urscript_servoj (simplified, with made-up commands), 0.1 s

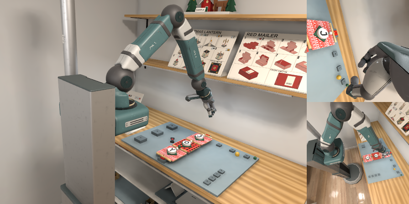R joints 12 37 116 -14 -41, 601 -129 1136, 9 -43 -90, 94 34 -6, 15, tips 17 26 107, 17 69 108, 6 44 74. Torso joints 903. Base. Camera -484 -718 1582, 68 66 -30, 71 -70 5
servoj([0.2136, 0.6449, 2.0221, -0.2407, -0.7228])
rq_move(215)
set_thumb([0.017, 0.026, 0.107])
set_index([0.017, 0.069, 0.108])
set_middle([0.006, 0.044, 0.074])
set_torso([0.903])
set_base([0.000, 0.000, 0.0000])

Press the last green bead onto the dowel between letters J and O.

servoj([0.2151, 0.6315, 2.0227, -0.2283, -0.7240])
rq_move(213)
set_thumb([0.017, 0.025, 0.107])
set_index([0.017, 0.069, 0.107])
set_torso([0.880])
